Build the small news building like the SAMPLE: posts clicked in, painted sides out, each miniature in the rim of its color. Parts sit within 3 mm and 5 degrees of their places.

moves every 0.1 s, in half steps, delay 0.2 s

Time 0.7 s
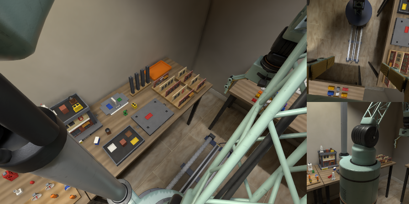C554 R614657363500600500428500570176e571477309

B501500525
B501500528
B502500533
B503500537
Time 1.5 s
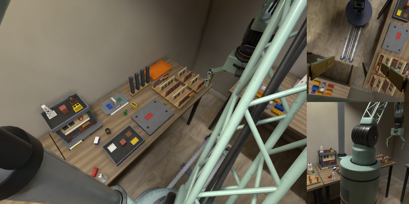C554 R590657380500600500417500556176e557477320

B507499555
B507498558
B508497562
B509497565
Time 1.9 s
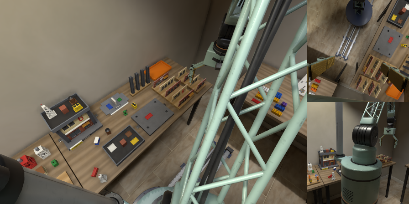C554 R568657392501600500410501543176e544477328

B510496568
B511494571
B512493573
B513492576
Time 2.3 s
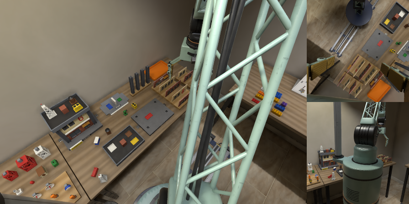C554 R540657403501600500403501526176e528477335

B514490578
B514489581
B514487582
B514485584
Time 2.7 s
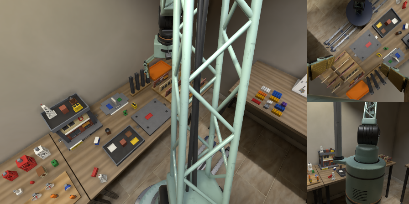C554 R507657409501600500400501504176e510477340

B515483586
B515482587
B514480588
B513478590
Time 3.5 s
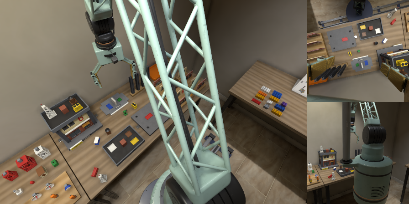C554 R440657395501600500411501455176e476477336

B505472593
B504472593
B503472592
B500472592
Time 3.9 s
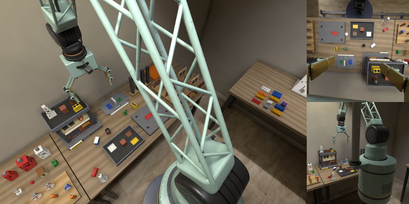C554 R414657373501600501426501433176e464477326

B498472591
B497473591
B495475590
B493476589
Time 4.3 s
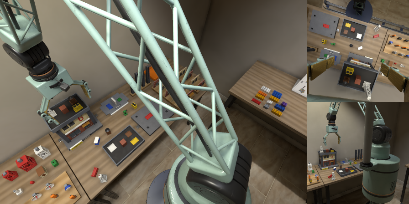C554 R397657344501600501446501416176e458477311

B493477587
B492479585
B491481584
B490483582
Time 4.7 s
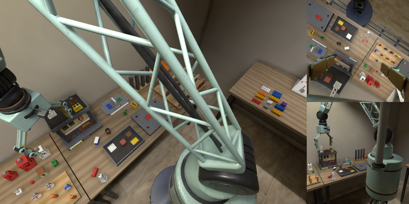C554 R390657310501600501469501405176e458477293

B490484581
B490486578
B490488576
B490490573
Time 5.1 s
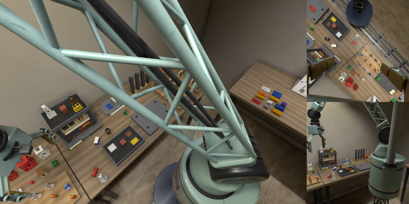C554 R392657275500600501492501400176e462477275

B491491570
B492492568
B492494565
B492495562
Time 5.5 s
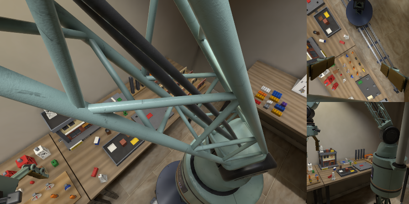C554 R401657244500600501513501401176e470477258

B493496558
B494496555
B495497551
B496498548
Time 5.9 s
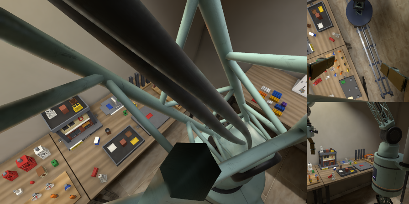C554 R414657218500600501530501405176e478477244

B497499544
B497499541
B497499537
B498499533
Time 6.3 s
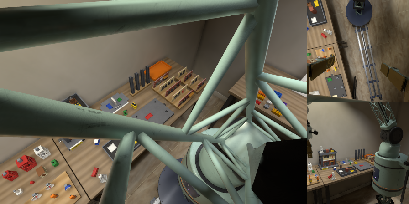C554 R426657199500600501542501409176e486477234

B499499529
B499500525
B499500521
B499500517
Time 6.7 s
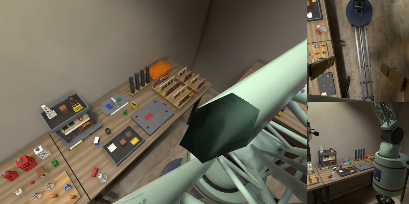C554 R435657186500600501551501414176e491477227

B499500512
B500500508
hold
hold
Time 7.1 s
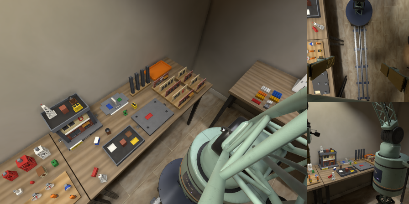C554 R440657180500600500555501416176e494477225

hold
hold
hold
R500486504500500500460
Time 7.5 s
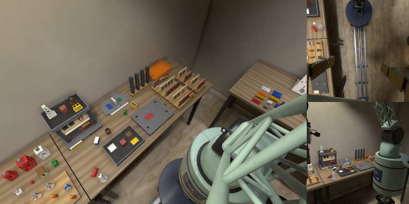C554 R441657180500600500555500416176e494477225

R502472514500500500460
R503456542500500500460
R505452572500500500460
R506458604500500500460
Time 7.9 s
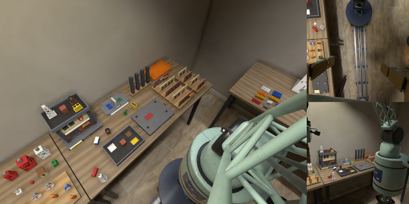C554 R441653182500600500555500416169e497473229

R508470620500498500460
R509480628502498498460
R509484630504498498460
R509486630504498498460
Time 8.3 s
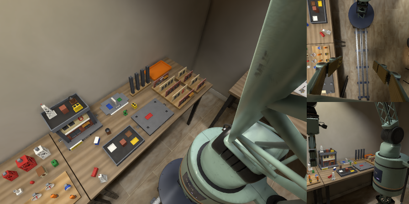C554 R442645203499600498556499417111e502465245

R509486632504498500460
R507486632506498500469
R509486632506496500500
R509486632
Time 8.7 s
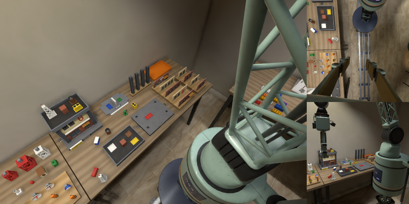C554 R444642230499600497557498418054e507460261

R509486632506496498500
R509486630
R507486630508496498500
R509486628
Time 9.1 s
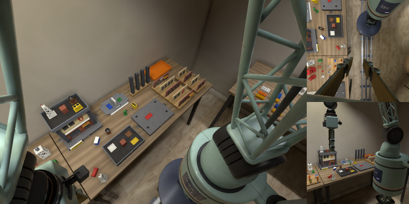C554 R446639257500600497559498419044e512456275

R509486628506498500500
R507486626506498500500
R507486624508496500500
R507486624
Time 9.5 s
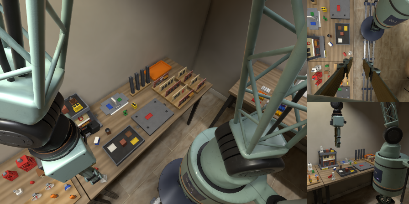C554 R448636283499600496561497421044e516455287

R507488626508496498500
R507486628
R507486630508496498500
R509486632
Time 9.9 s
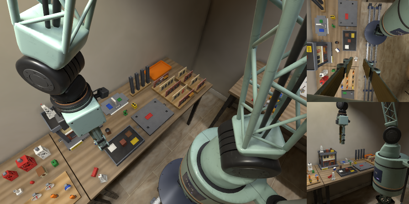C554 R450633309499600497563498422044e520454297

R509486632508496498500
R507486632
R507486632506498498500
R507488634506496498500
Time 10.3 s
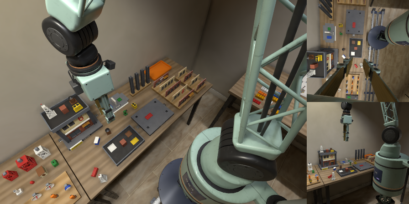C554 R452630335499600497565498424044e521455307

R509486634
R507486634508496498500
R507486632
R507486632506496498500
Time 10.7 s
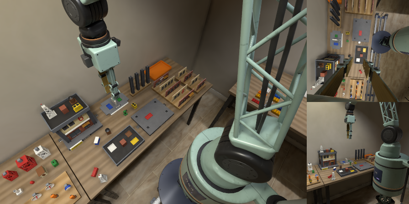C554 R453627362499600497566498425044e520457319

R507486632
R507486634506498498500
R507488634506498498500
R507486634506496500500
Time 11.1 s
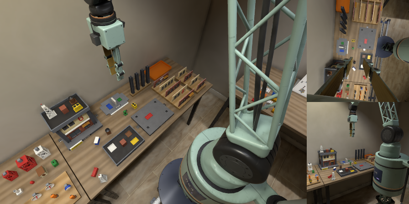C554 R455623389500600497568498427044e519461332

R507488634
R507488630
R507492628
R506502618506498498500
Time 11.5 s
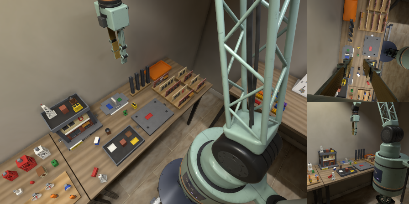C554 R457620416499600498570499428044e518467346

R506510602
R502526576
R503536550
R499536526
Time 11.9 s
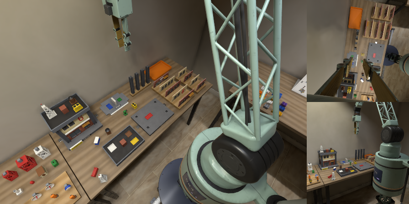C554 R459621438500600498570498429044e515474359

R498528512
R500516502
hold
hold
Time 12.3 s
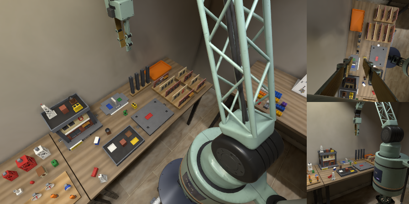C554 R459627443500600499570499429044e513476363

hold
R498504500
R500512500e500512500
R500524500e502526500
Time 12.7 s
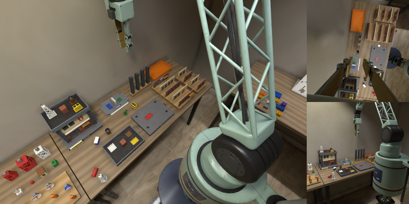C554 R459628443500600500570500429044e513476362

R500536500e502538500
R500544500e500542502
R500554500e498546504
R500554500e498546504
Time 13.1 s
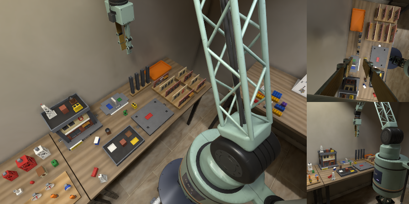C554 R459633443500600500570500429044e513483363

R500548500e500544502
R500540500e502542500
R500542500e502542500
R500544500e500544500
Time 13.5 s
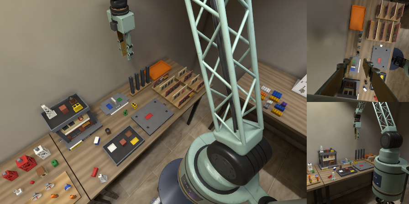C554 R459644443500600500570500429044e513492363

R500546500e500544500
R500542500e502544500
R500542500e502544500
R500542500e502544500
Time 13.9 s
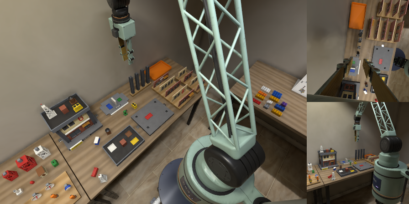C554 R459653443500600500570500429044e513501363

R500544500e500544500
R500544500e500544500
R500544500e500544500
R500544500e500544500
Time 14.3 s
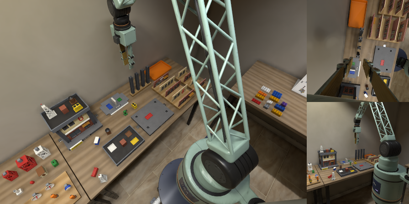C554 R459662443500600500570500429044e513511363

R500542500e502542500
R500542500e502542500
R500542500e502542500
R500536500e502542498
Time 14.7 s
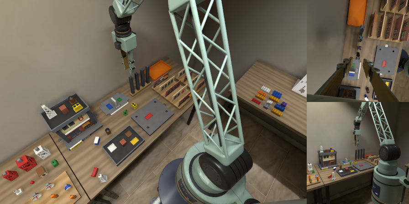C554 R459671443500600500570500429044e513520363

R500526500e504534496
R500514500e504522496
Re502506500
R500500500
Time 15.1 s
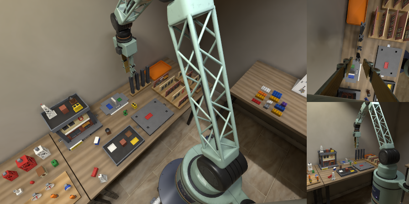C554 R459678443500600500570500429044e514527362

hold
hold
hold
R500516500
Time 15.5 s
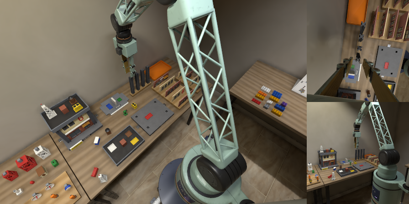C554 R459678443500600500570500429044e513526362

R502532500500502500500
R500550500
R500554500
R500546500
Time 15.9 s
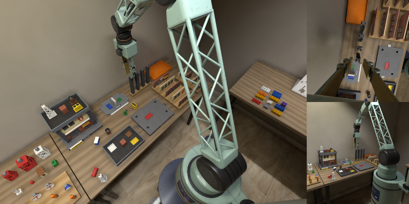C554 R459682443500600500570500428044e512528365

R500528500
R500512500
hold
hold
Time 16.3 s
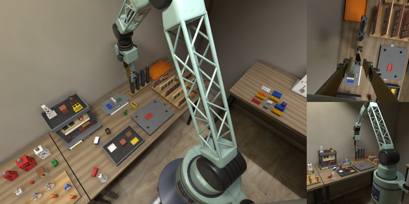C554 R459690443500600500570500428044e510531368

R500500500500500502460
R500500500500500502460
R502500500500500500460
R500500500500500500461
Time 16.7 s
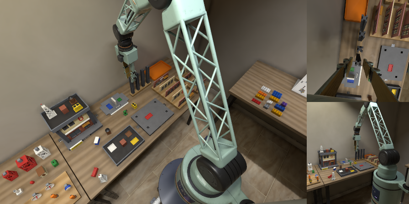C554 R459690443500600500570500428044e510531368

hold
hold
hold
hold
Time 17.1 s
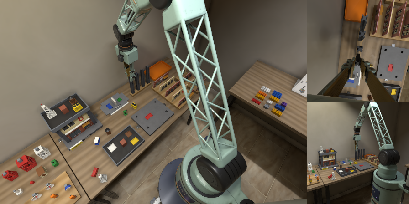C554 R459690443500600500570500428021e510531368

R500490500
R500476498
R502458498
R504448494
R513444470
R523448442
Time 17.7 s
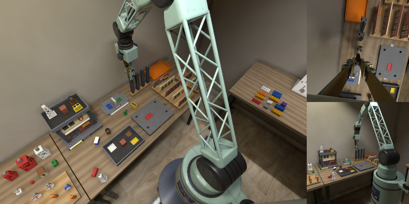C554 R459684443499600500570501428021e513527364

R536462413
R542476393
R546490383
R548496381
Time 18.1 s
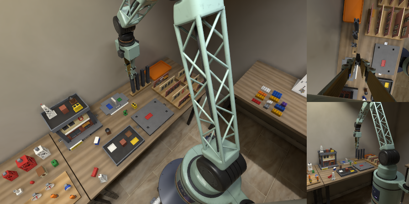C554 R465675430499600502570502428021e521517349

R548498383
R548498381
R548498381
R548500381
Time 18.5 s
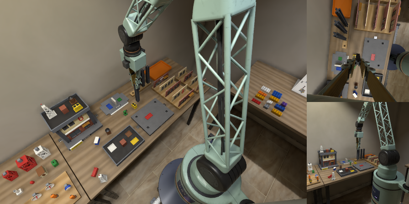C554 R474674405498600502570503428021e529508332

R546502385
R544506391
R538514405
R532524421
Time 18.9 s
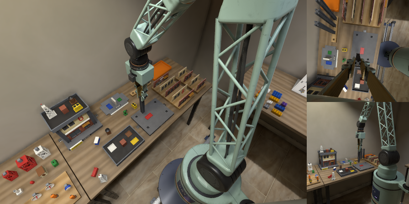C554 R484674381499600503570503428021e538502317

R521536446
R513540468
R506534486
R502522494
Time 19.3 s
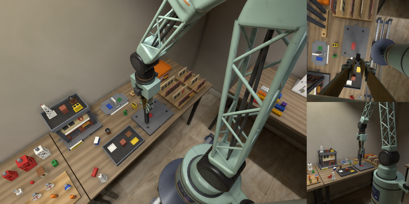C554 R490680366499600501570502428021e539502314

R500510500
hold
hold
hold
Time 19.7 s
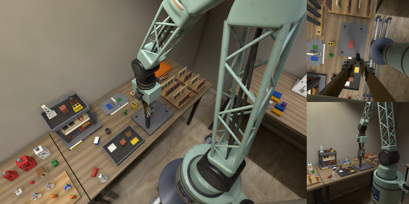C554 R491684365500600500570500428021e537503316

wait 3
R500502500
R500506498
R500508498
R500508500
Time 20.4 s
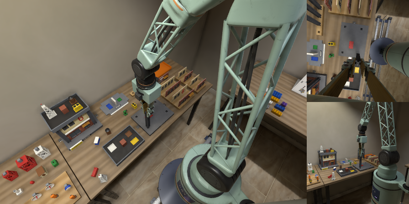C554 R491684365499600500570500428021e537503316

R500510500
R500510500
R500510500
R500510500500498500500
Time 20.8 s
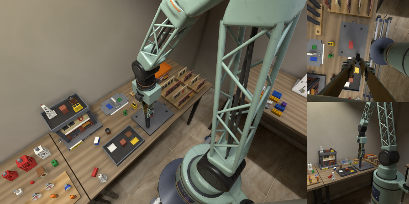C554 R491687365500600500570500428021e535503318

R500510500
R502510500
R502508500
R500510500
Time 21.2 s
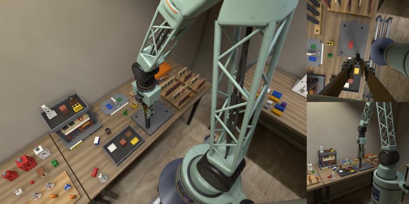C554 R491689365500600500570500429021e534504320

R500498498
hold
hold
hold
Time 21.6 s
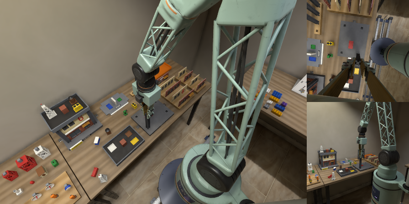C554 R491689365500600500570500429021e534504320

hold
hold
hold
R502494498
hold
hold
R500496498500500500519
R500498498
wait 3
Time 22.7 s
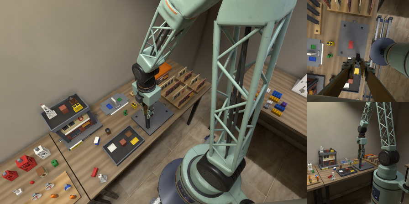C554 R491689365500600500570500429026e534504320

hold
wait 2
R500486500
R500470502500500500504
R500446504
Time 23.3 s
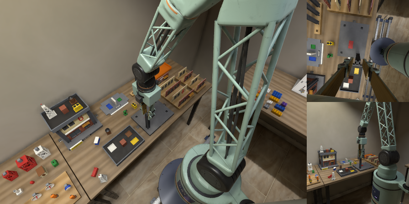C554 R491688365499600500570500429040e534504319

R498432512
R489432542
R480446576
R472468607
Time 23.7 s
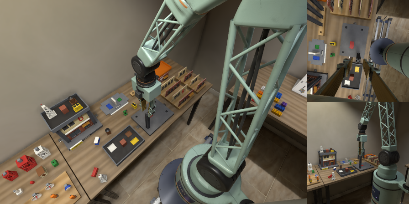C554 R490677367499600500570501429044e542501311

R470482619
R467492629
R467496631502500498500
R467498631
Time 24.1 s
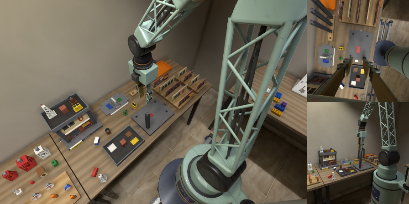C554 R485670388499600499570500429044e536504324

R465500631
R467498629
R467498631
R469502629
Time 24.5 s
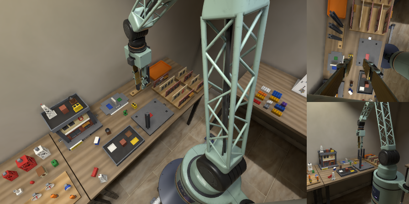C554 R478669415500600498570498429044e528512342

R469506625
R472514609
R476524592
R483536566
